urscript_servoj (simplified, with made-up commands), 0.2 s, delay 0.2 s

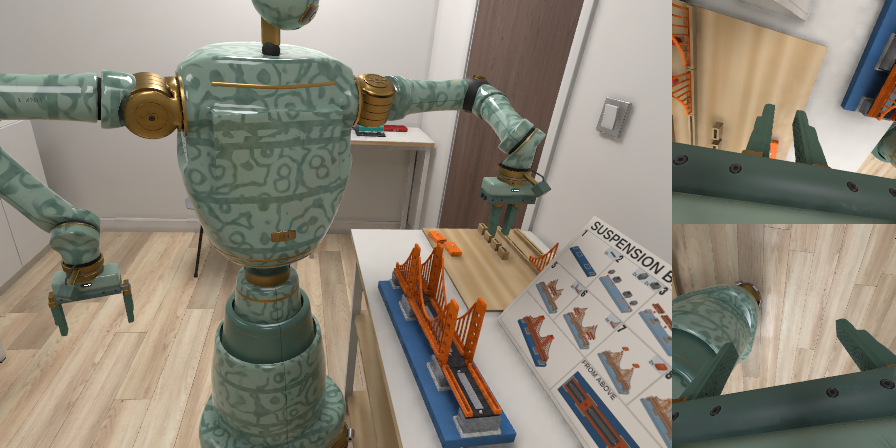R joints -6 100 -58 137 41 -47 85, 152 -398 790, 0 0 -100, 0 -100 0, 110. L joints 76 97 -78 121 116 -96 36, 331 465 958, 1 -1 -100, -29 -96 0, 22. Torso joints 328. Base. Camera 965 -249 1376, -81 38 -44, 40 92 5
right: servoj([-0.1088, 1.7521, -1.0041, 2.3927, 0.7220, -0.8178, 1.4820])
right: rq_move(0)
left: servoj([1.3182, 1.6937, -1.3623, 2.1034, 2.0319, -1.6706, 0.6288])
left: rq_move(204)
set_torso([0.328])
set_base([0.000, 0.000, 0.0000])

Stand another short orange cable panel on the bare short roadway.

right: servoj([-0.1093, 1.7504, -1.0028, 2.3918, 0.7240, -0.8197, 1.4809])
left: servoj([1.3731, 1.7202, -1.4574, 1.7618, 2.0594, -1.6163, 0.2122])
set_base([0.000, 0.000, 0.0001])
